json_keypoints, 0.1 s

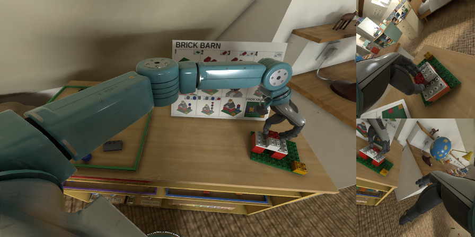R 455 -355 199, 0 0 -100, 100 0 0, 96, tips 15 -12 123, 21 106 124, 4 106 125. L 625 -97 77, 0 0 -100, -21 98 0, 33, tips 13 -22 124, 24 -70 126, 5 -70 125. Base. Head 32 49. Camera 230 41 457, 56 35 -76, 53 -85 0
{"right": {"points": [455.5, -354.6, 318.7, 397.5, -354.6, 198.7, 513.5, -354.6, 198.7], "thumb": [15.0, -12.0, 123.1], "index": [21.2, 105.6, 124.3], "middle": [4.1, 106.3, 125.3]}, "left": {"points": [625.0, -96.5, 197.1, 619.3, -71.1, 76.9, 630.7, -123.0, 77.2], "thumb": [13.3, -21.6, 124.2], "index": [23.7, -69.7, 125.6], "middle": [5.3, -69.8, 125.3]}, "base": [0.0, 0.0, 0.000], "head": [0.559, 0.856]}

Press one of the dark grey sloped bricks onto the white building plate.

{"right": {"points": [455.3, -354.6, 318.6, 397.3, -354.6, 198.6, 513.3, -354.6, 198.6]}, "left": {"points": [621.2, -81.1, 220.1, 611.8, -43.2, 99.9, 630.8, -120.1, 100.2], "thumb": [14.3, -7.6, 124.2], "index": [23.7, -85.7, 125.6], "middle": [6.3, -85.8, 125.3]}, "base": [0.1, 0.0, 0.000]}
